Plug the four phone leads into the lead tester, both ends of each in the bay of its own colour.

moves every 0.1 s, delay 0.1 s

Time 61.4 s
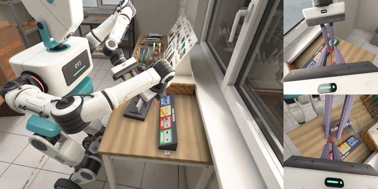C537 R506626397483589542575484564011e453579332 L502617399557564448424516437028e479547503

L502514502
L503518502499499501500
L504515500
L503509499
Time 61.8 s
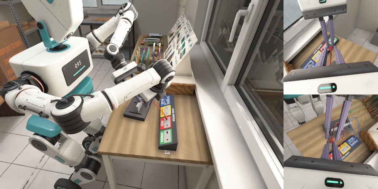C537 R506626397483589542575484564011e453579332 L504623400557564448425515436028e483551502

L502504499
Le498497498
L500500500
L499500500500500500472
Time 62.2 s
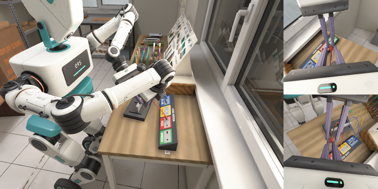C537 R506626397483589542575484564011e453579332 L504624400557564448425515436028e482551501

hold
hold
hold
hold
hold
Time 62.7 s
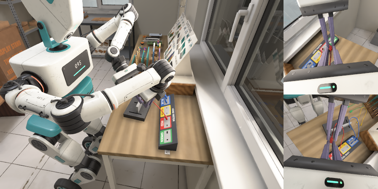C537 R506626397483589542575484564011e453579332 L504624400557564448425515436011e483551501

R500500500500500500517
hold
hold
hold
R500499499 L500499500
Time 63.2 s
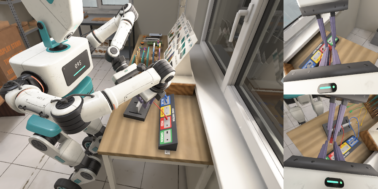C537 R506626397483589542575484564028e453579332 L504624400557564448425515436011e483551501

R502497494 L498495503501500501500
R504494488 L495489506501498502500
R505492483 L494486507501494505500
R506491478 L496486507503490508500
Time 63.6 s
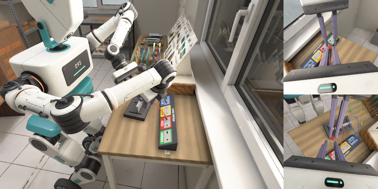C537 R508624393483589542575484564028e453578331 L502621402556566450426513434011e480548503

R504492477 L500489504504488510500
R502494478 L503494501503488511500
R501496479 L508500498503488511500
R500497481 L512504494503488511500
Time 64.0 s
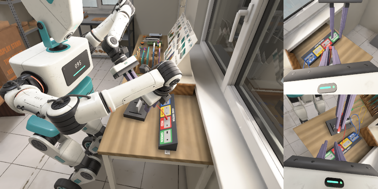C537 R509621383483589542575484564028e451577329 L503617403553577463437506422011e479544498

R498498483 L515510491503488511500e505503476
R496499483 L517514490503488510500
R495501484 L519517489503488510500
R495502485 L521520488503487510500
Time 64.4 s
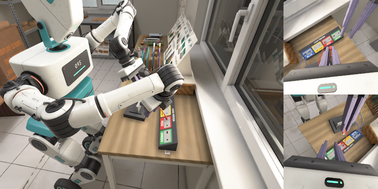C537 R508620374483589542575484564028e449577325 L511623398543588478455500411011e482547486

R495502486 L522523487503488510500
R494501486 L522525487503488510500
R494501486 L521526488503488510500
R495502485e494497493 L520527489502488510500
